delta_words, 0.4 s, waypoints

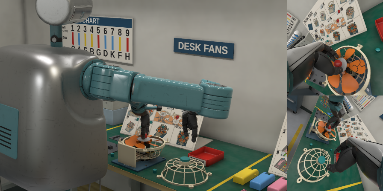R 177 510 1496, 0 100 0, -32 0 95, 31, tips 15 15 124, 15 79 126, 6 44 74. L 8 565 1677, 0 100 0, -10 0 -99, 35, tips 15 -21 124, 24 -72 126, 6 -72 125. Base. Camera 1478, 0 23 97, 100 -1 0

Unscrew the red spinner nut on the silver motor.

R right 0 tipaway 0 close 1t499500500i501500500m500500500 L right 1 near 1 cw 51 open 1t500500500i500500500m500500500 B500500500
